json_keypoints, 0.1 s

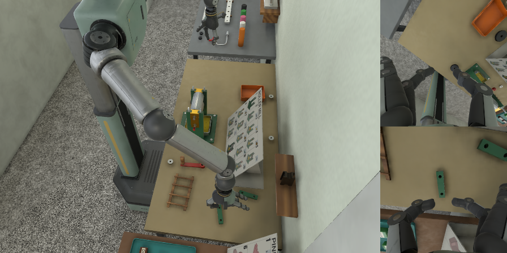R 538 -487 89, 0 -1 -100, 98 21 0, 30, tips 0 -25 129, 23 103 129, 0 23 131, -23 102 129. L 389 366 324, 0 -1 -100, 63 -78 1, 38, tips 0 29 145, 23 -100 131, 0 -27 147, -23 -103 129. Base. Camera 533 -992 1277, -13 61 -78, 99 16 -5
{"right": {"points": [538.1, -485.4, 208.8, 513.6, -491.9, 88.8, 562.5, -481.4, 88.7], "thumb": [0.0, -25.2, 129.1], "index": [23.0, 102.5, 129.1], "middle": [0.0, 22.6, 130.7], "ring": [-23.0, 102.2, 129.2]}, "left": {"points": [388.7, 366.7, 444.5, 406.7, 343.4, 324.6, 370.7, 388.4, 324.3], "thumb": [0.0, 28.6, 145.0], "index": [23.0, -100.1, 131.4], "middle": [0.0, -26.8, 146.6], "ring": [-23.0, -102.8, 128.8]}, "base": [0.0, 0.0, 0.000]}

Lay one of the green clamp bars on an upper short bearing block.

{"right": {"points": [539.4, -485.6, 207.5, 515.0, -491.9, 87.6, 563.5, -481.4, 87.4], "thumb": [0.0, -24.8, 129.0], "index": [23.0, 102.7, 128.7], "middle": [0.0, 22.1, 130.3], "ring": [-23.0, 102.0, 129.3]}, "left": {"points": [391.3, 366.0, 443.8, 409.2, 342.8, 324.0, 373.2, 387.7, 323.7], "thumb": [0.0, 28.1, 145.2], "index": [23.0, -103.3, 128.3], "middle": [0.0, -27.0, 146.6], "ring": [-23.0, -103.5, 128.6]}, "base": [-1.1, 1.6, 0.001]}
